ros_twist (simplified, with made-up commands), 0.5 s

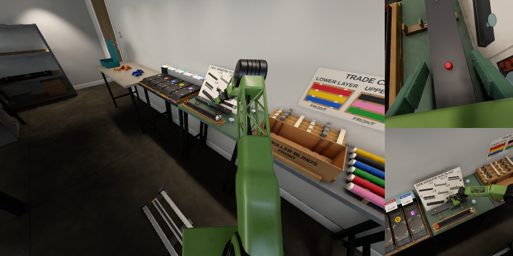R 1153 -43 941, 57 49 -67, 65 -76 0, 75. Base. Camera 25 191 1558, 77 -3 -63, -4 -100 0

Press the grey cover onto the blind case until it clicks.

twist: {linear: {x: 0.001, y: 0.000, z: -0.018}, angular: {x: 0.00, y: 0.00, z: 0.00}}
gripper: {position: 0.051}
cmd_vel: {linear: {x: 0.000, y: 0.000}, angular: {z: 0.000}}
